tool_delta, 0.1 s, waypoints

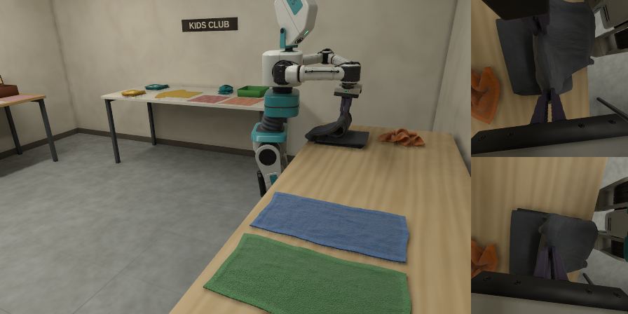R 597 486 1834, -6 100 3, -90 -7 43, 7. L 661 487 1970, -6 100 3, -91 -7 42, 8. Base. Camera 1436, -1 36 93, 100 3 0

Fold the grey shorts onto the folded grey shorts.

R504513501501500500497 L503512501500500501498 B513500500
